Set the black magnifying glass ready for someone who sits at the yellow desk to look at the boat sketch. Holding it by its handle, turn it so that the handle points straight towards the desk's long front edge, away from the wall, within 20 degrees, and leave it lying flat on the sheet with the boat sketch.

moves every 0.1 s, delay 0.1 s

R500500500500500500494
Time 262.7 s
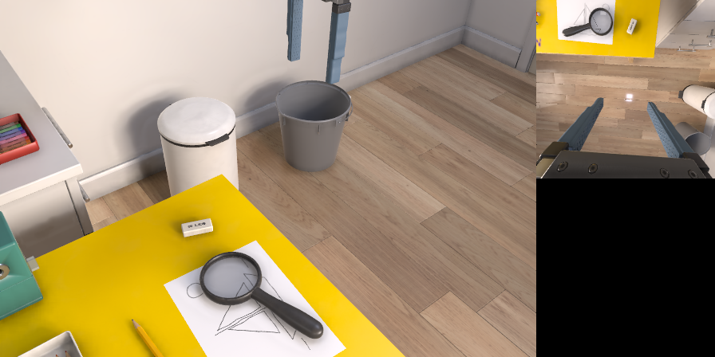C542 R516596415498599490445507583080e516544496

R499500497499502499500
R498500492499504497495
R497500485498507495500
R496500478497511493494
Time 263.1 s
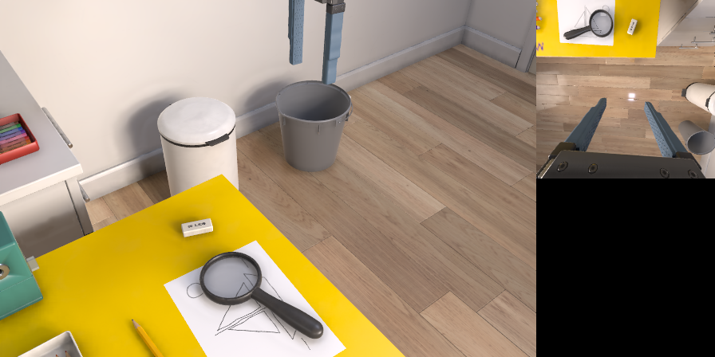C542 R515596413500599489449510585069e516544495

R495500473496513491500
R495500471496514490494e507497480
R495500471496515490500e508495479
R495500471497514489495e507495478
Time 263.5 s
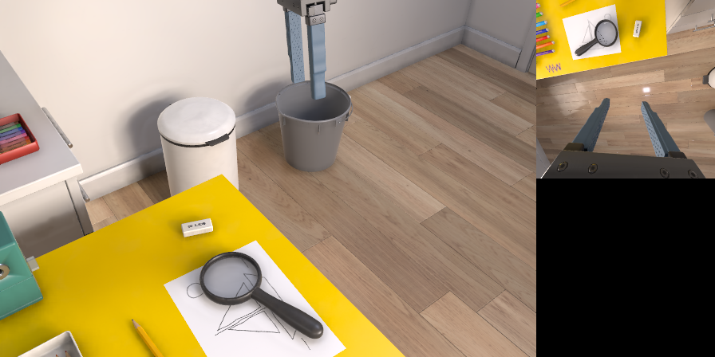C542 R513596399512598482472521594057e519543485

R495500471497514489500e505495476
R494500471497514489500e504495476
R495500471498514489500e504494474
R495499471498514488500
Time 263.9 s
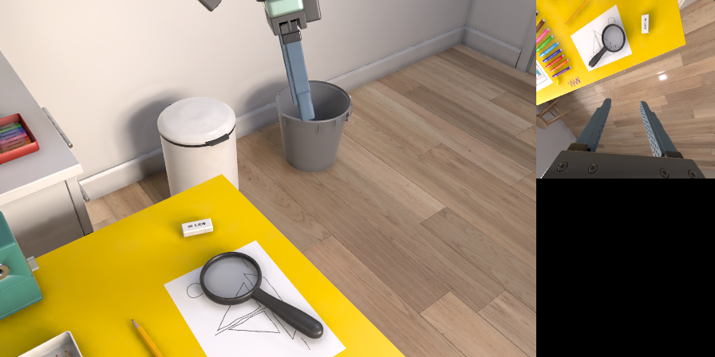C542 R511596388523594476494526596052e521541476

R494499471499514488500
R494499471499513488500
R494499470500513488500
R494499471500513487500
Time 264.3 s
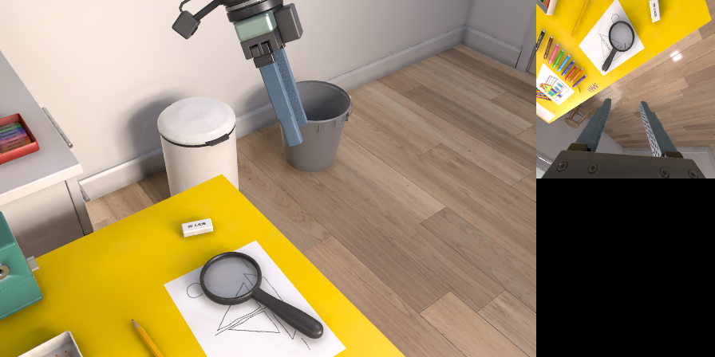C542 R509596373535588469522525594052e521537460

R494499471500513487500e496487470
R494499471501513487500
R495499471502512487500
R494499471502512487500
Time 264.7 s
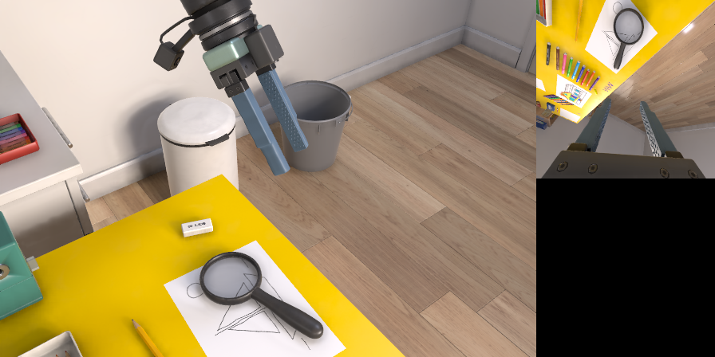C542 R507596362545582463541518589052e519533450

R494499472502512487500
R494500474502511487500
R495499478502508489500
R497499484501506492500
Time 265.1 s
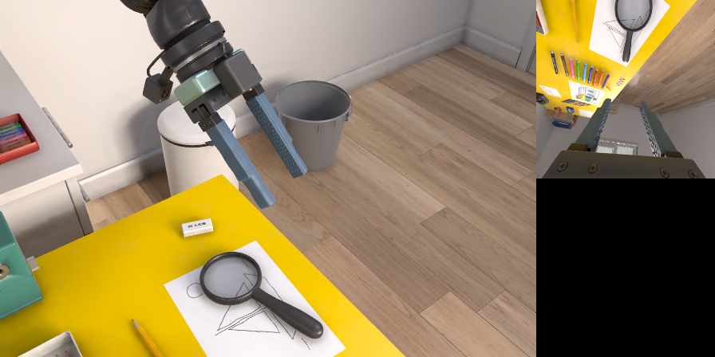C542 R504596350554573458558504582052e512528438

R498499491501504496500
hold
hold
hold
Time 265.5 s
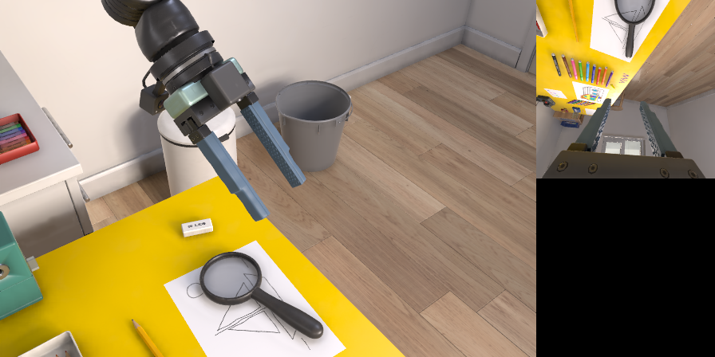C542 R504595347556571457562500579052e508527434

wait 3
Re502501499
Re503504499
Re503506500
R500499499e504507500
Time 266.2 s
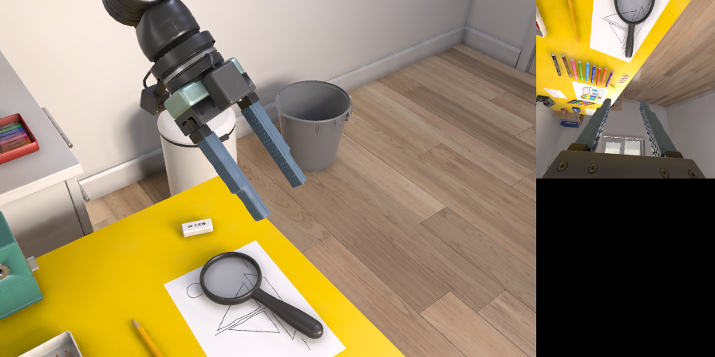C542 R504595347556571457561500579052e509528434

Re504508499
Re505509499
R500499500e505510499
Re506512499
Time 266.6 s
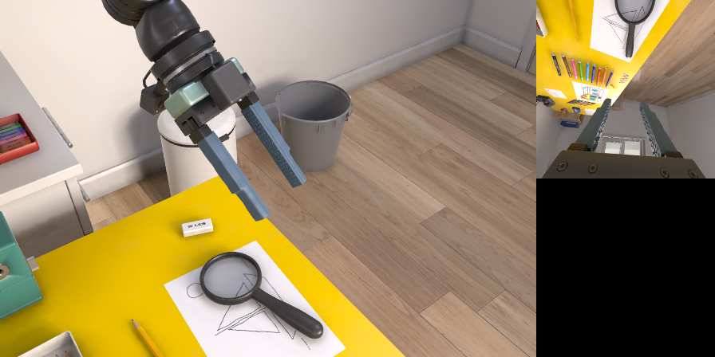C542 R504595347555571457562500579052e512532434

Re506513499
Re506513499
Re505513498
Re505513498
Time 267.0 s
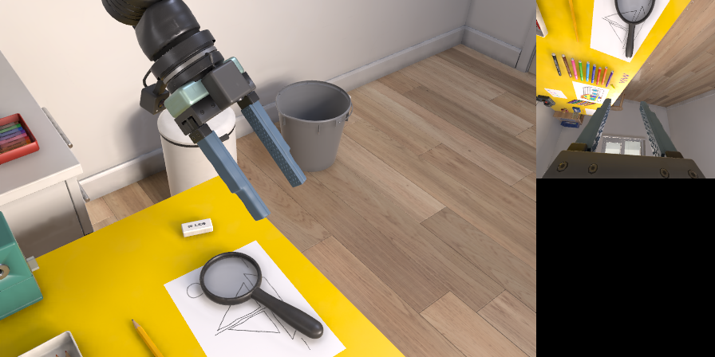C542 R504595347555571457562500579052e514536433

Re505513498
Re505513498
Re504514498
Re504513498
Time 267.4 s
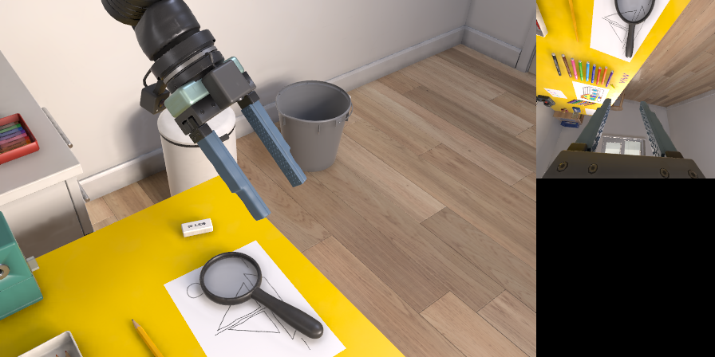C542 R504595347555571457561500579052e516542433

Re504512497
Re503513497
Re503513497
Re503512497
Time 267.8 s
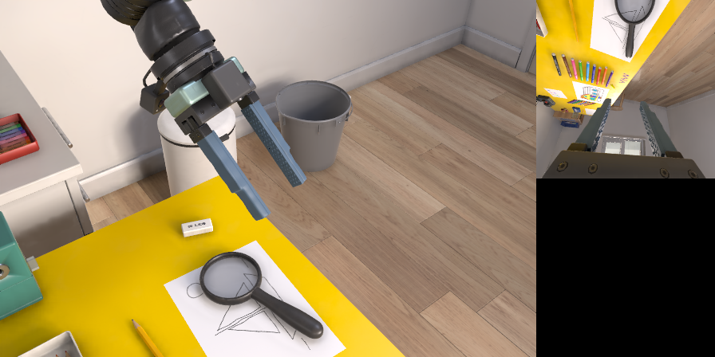C542 R504595347555571457561500579052e518548431

Re503512497
Re502512497
R500501500e502512497
Re502510497
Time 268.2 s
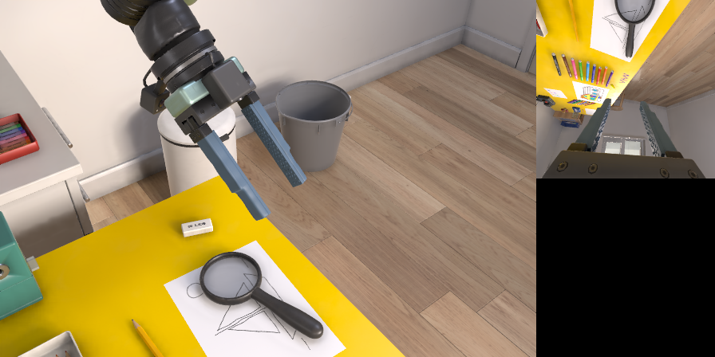C542 R504595347555571457561500579052e519554430

Re501508498
Re500506498
Re500505499
Re500505499
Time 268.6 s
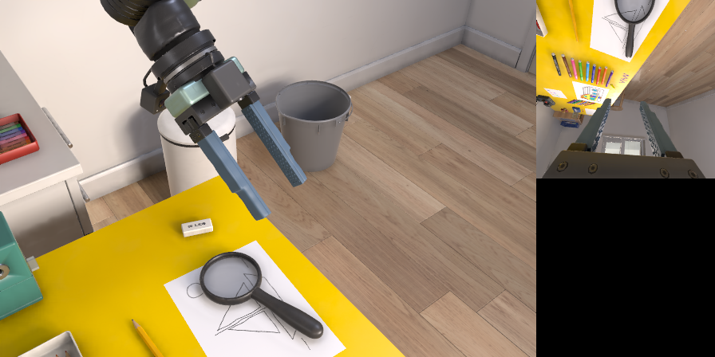C542 R504595347555571457561500579052e519557429

hold
hold
hold
hold
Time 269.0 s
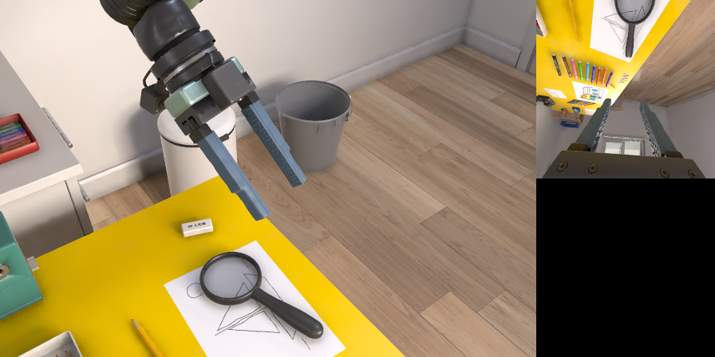C542 R504595347555571457561500579052e519559429

R500502500
R500505500e500507500
R500511500e500513500
R500518500e500518500
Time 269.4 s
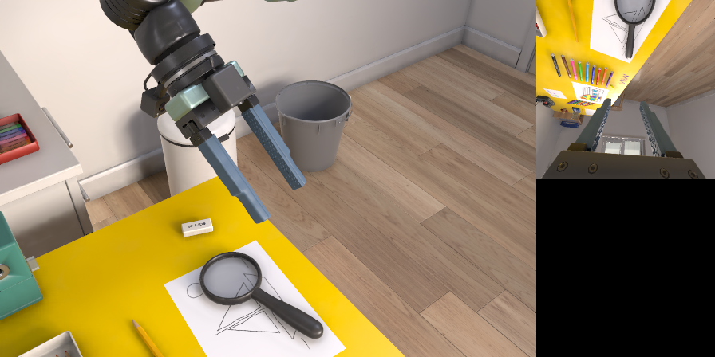C542 R504598347556571457561500579052e519561429

R500523500e500521501
R500526500e500523501
R500524500e500523501
R500522500e500522500
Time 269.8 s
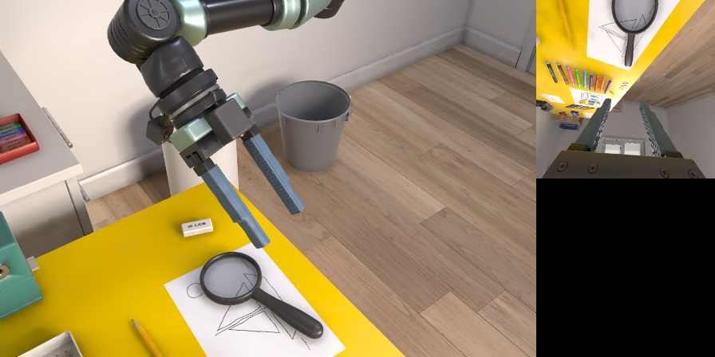C542 R504607347556571457561500579052e519569429

R500522500e500521500
R500521500e500521500
R500521500e500521500
R500521500e500521500
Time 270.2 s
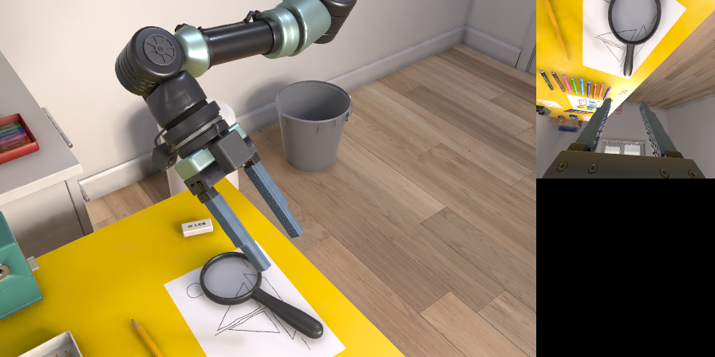C542 R504616347556571457561500579052e519578429

R500520500e500521500
R500521500e500521500
R500521500e500521500
R500518500e500519500
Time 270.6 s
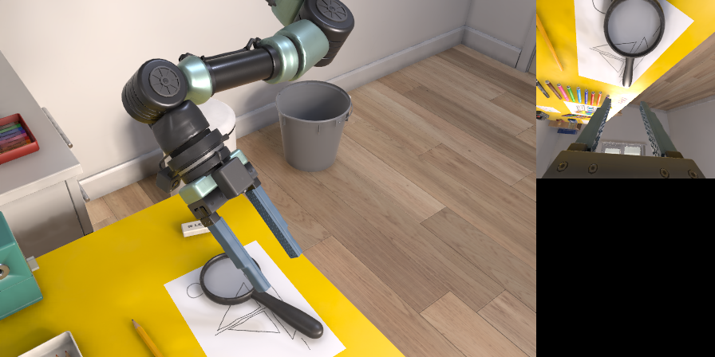C542 R504627347556571457561500579052e519590429

R500512500e501516499
R500506500
hold
hold
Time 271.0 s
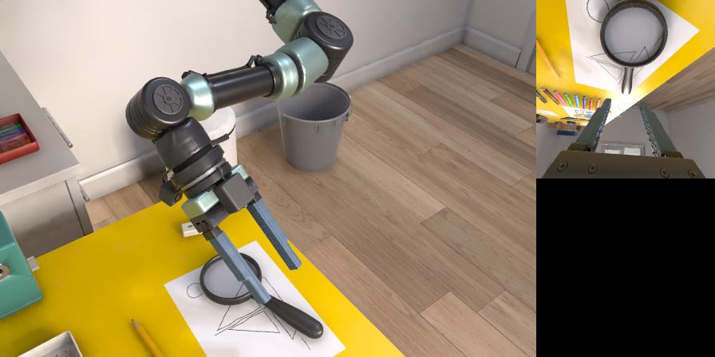C542 R504630347555571457561500579052e519594429

hold
hold
R504506497500500501500e498507502
R508512494501500502500e495515504
R511520492502500503500e492520506
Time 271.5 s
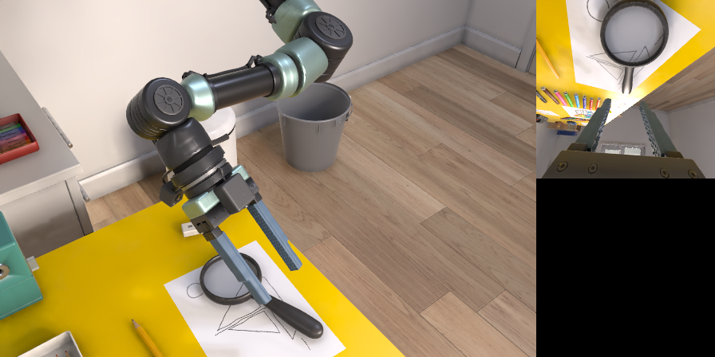C542 R505632346555572457561500579052e519597430

R512525490502500502500e490521507
R510522492501500501500e490519506
R507516495e491516505
R504510498e493512504
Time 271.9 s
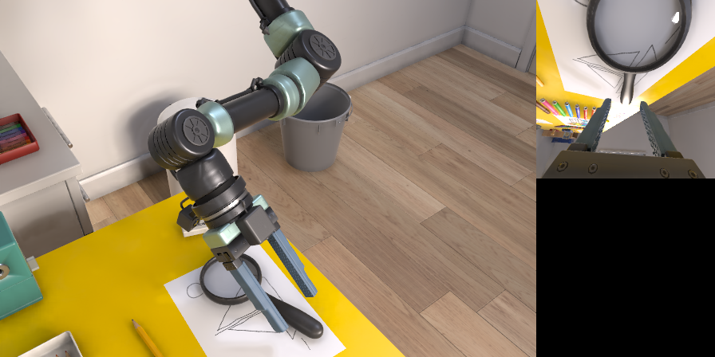C542 R510641342553574459561500579052e514605432

R501506499e495508503
R500503500e497504501
Re499502500
R500500500
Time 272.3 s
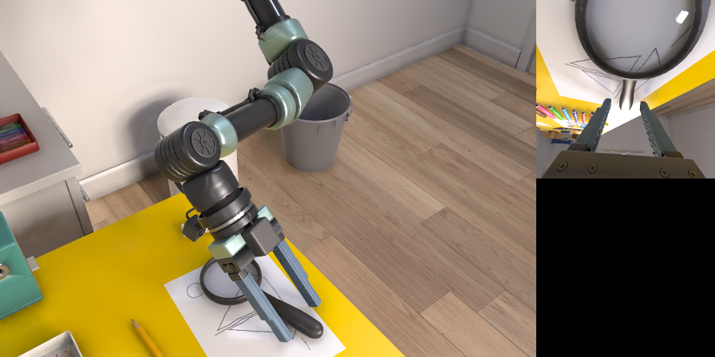C542 R510643342553574459561500579052e513607433

R500500500500500500460
R500500500500500500460
R500500500500500500460
R500500500500500500465
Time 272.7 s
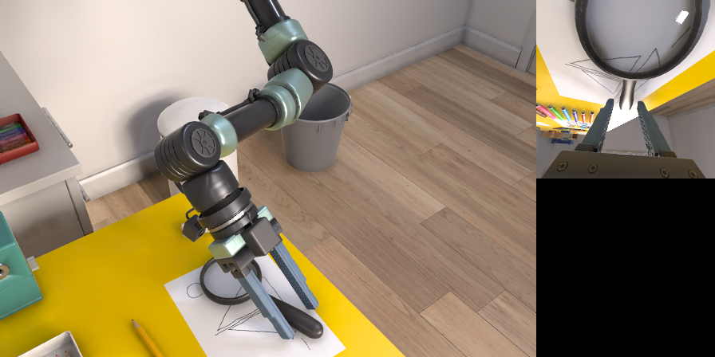C542 R510643342553574459561500579028e513607433

hold
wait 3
R500498500
R500492500e500491500
R500483500e500482500
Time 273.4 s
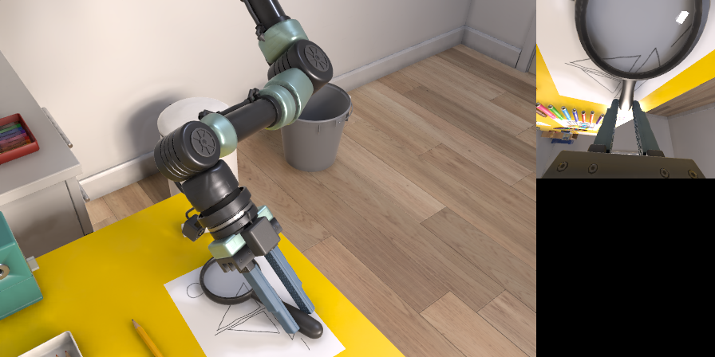C542 R510643342553574459561500579024e513607433

R500477500e500477499
R500475500e500477499
R500475500e500478499
R500480500e500480500
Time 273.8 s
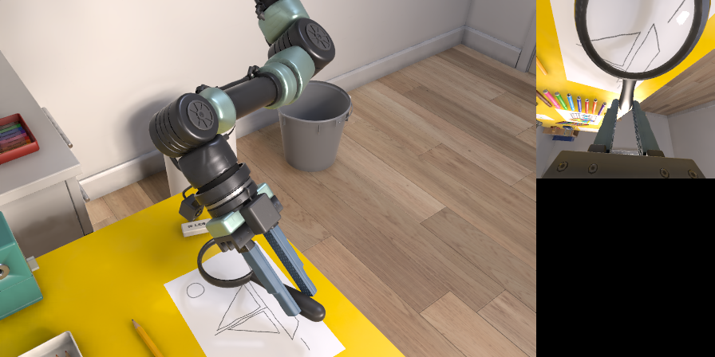C542 R510631342553574459561500579024e513596433

R500488500e499484501
hold
hold
hold
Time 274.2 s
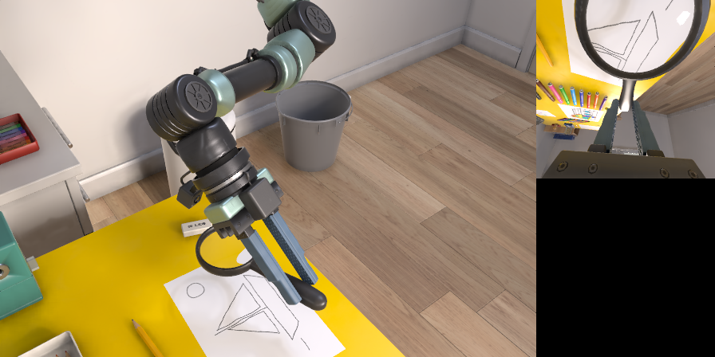C542 R510628342553574459561500579024e513592433

hold
hold
R499501502500497500500
R499502505500494500500
R499504508501490500500
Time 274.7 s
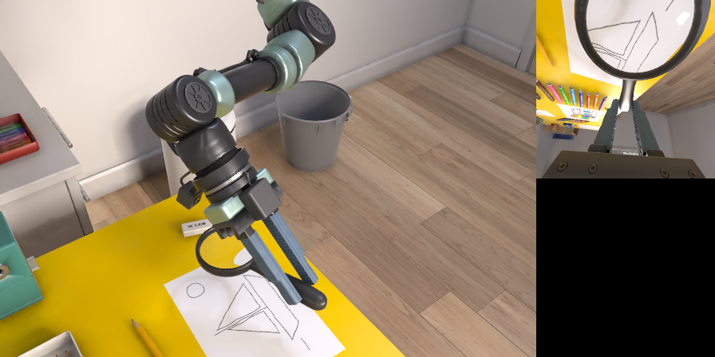C542 R510628342554574460559500581024e512592433

R499506510501486501500
R498507511500484500500
R497507513500483500500
R497507513500482500500
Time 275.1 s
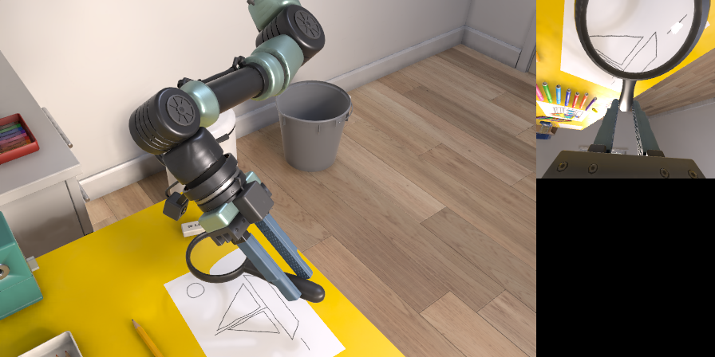C542 R510631346560574471543500590024e508592430

R497507513500482500500
R497506513500483500500
R497506513500483501500
R497506513500482501500
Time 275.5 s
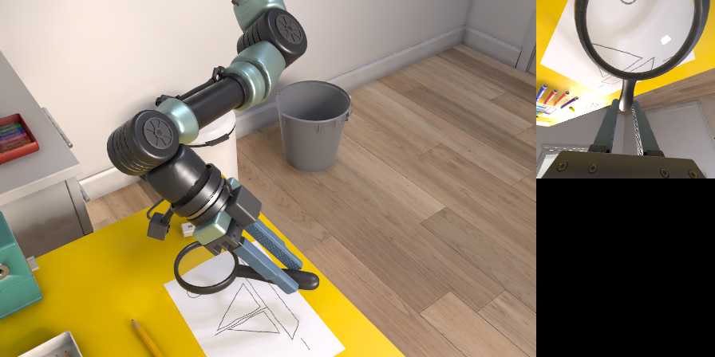C542 R508634352566574488518500598024e501592426

R496506513500482500500
R495505512500483500500e489491491
R495505512500483501500e498480487
R497504513500483501500e501476486
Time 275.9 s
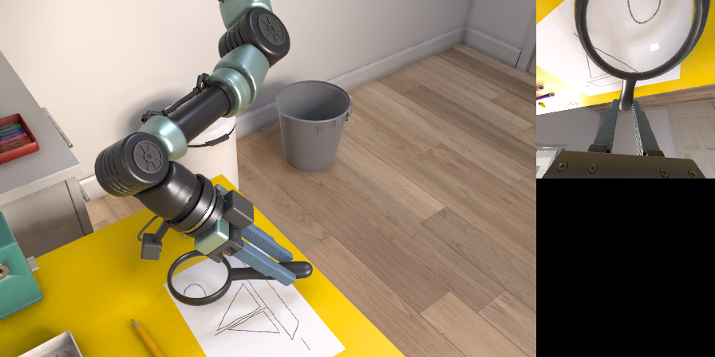C542 R506637358567574508487500599024e495586421

R498504514500482500500e496481489
R496505513500483501500e491487491
R495506511500484501500e488492494
R497508508500489500500e489497496
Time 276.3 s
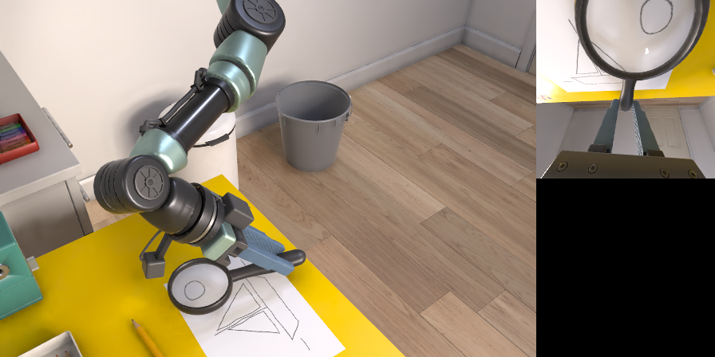C542 R505639363563574524465500594024e493581418

R498510504500495500500
R499509501
R500506500500499501500
R500503500
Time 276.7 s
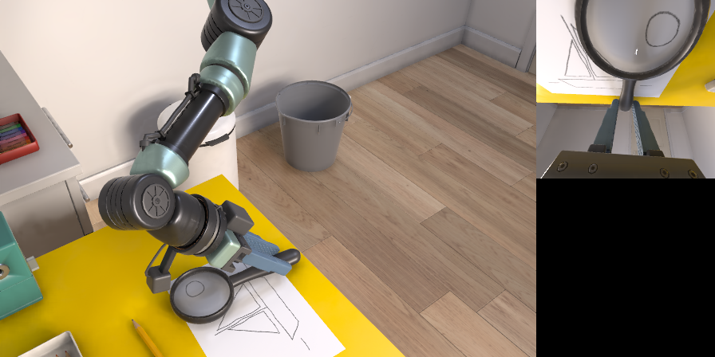C542 R504643366560574530455500589024e489580416

hold
hold
hold
R500501500500500500522
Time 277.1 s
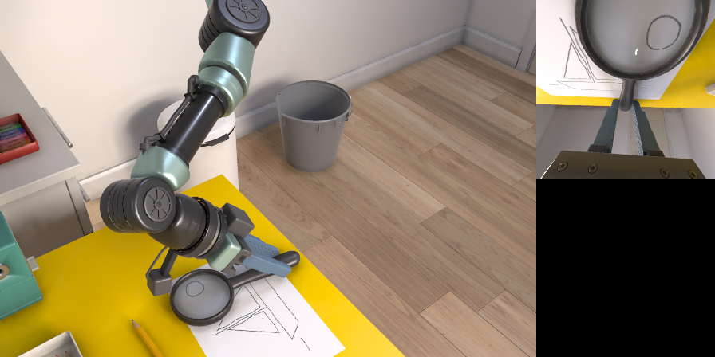C542 R504643366559574531454500589024e488580416

hold
hold
hold
R501499500
R500496500
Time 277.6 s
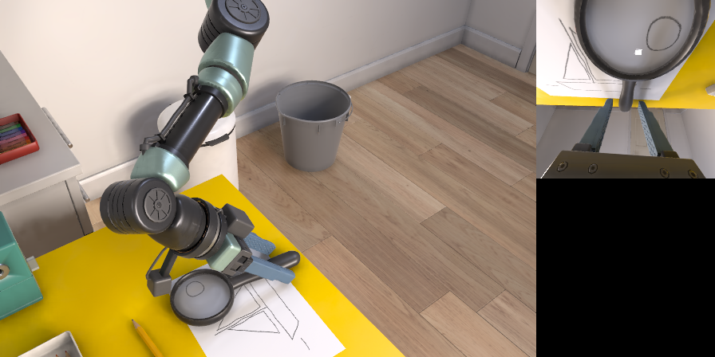C542 R504644366559574531454500589046e488580416

R500493500
R500494500
hold
hold
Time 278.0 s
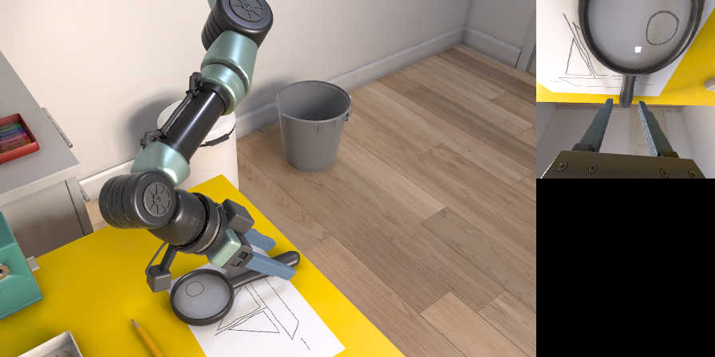C542 R504641366559574531454500589046e490580416

hold
R500498500
R500492500e500493500
R500485500e500484500
R500478500e501480500
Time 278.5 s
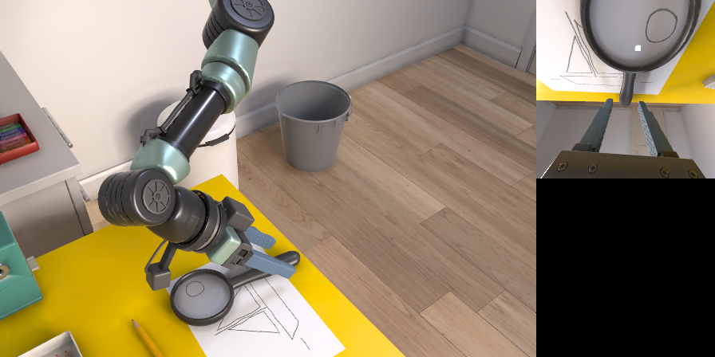C542 R504640366559574531454500589046e490579416

R500476500e503480500
R500479500e502482500
R500484500e500483501
R500485500e499483501
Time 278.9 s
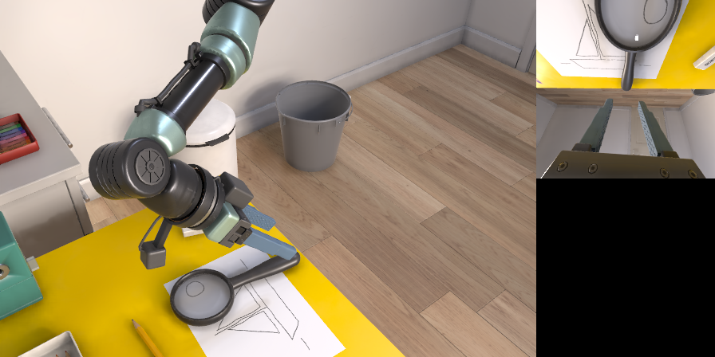C542 R504630366559574531454500589046e491570416

R500483500e500482500
R500482500e501482500
R500483500e500483501
R500486500e498483501
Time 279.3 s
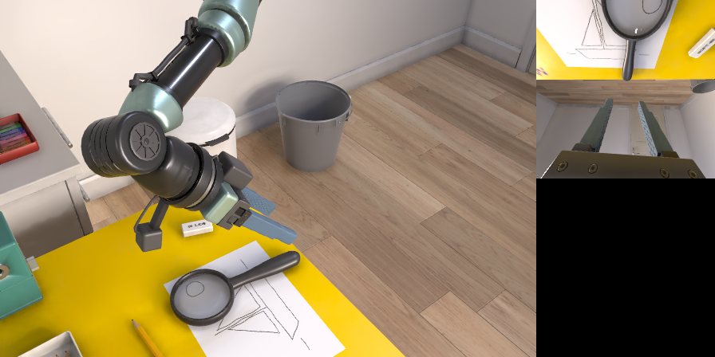C542 R504623366559574531454500589046e491562416

R500491500e497486501
Re498493501
hold
hold
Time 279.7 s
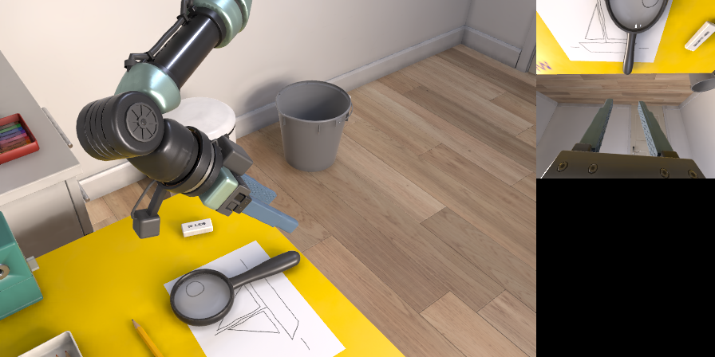C542 R504618366559574531454500589046e490557416

hold
hold
hold
R500500500
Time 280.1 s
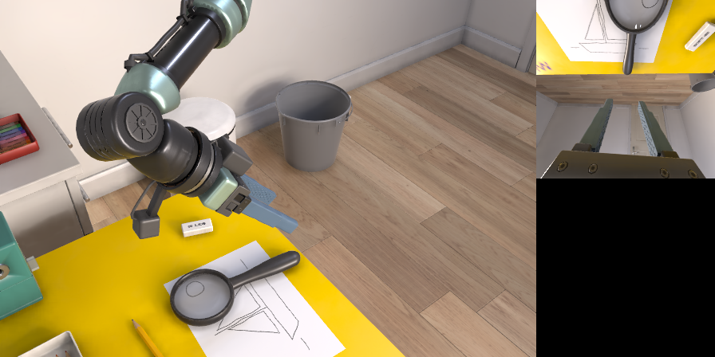C542 R504618366559574531454500589046e490557416

hold
hold
hold
hold
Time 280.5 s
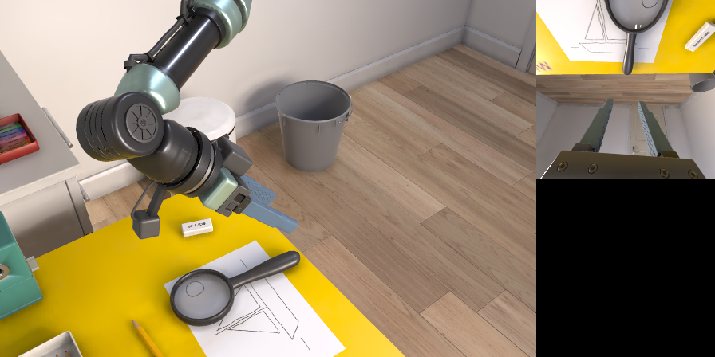C542 R504619366559574531454500589046e490557416

done
